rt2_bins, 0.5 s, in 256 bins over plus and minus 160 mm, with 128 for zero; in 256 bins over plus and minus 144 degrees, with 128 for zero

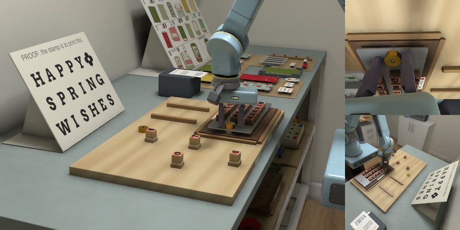R 441 74 881, 0 0 -100, 98 20 0, 34. Camera 135 1246 1287, 34 -89 -31, -93 -36 2

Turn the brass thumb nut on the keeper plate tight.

0 119 138 128 128 128 182 133
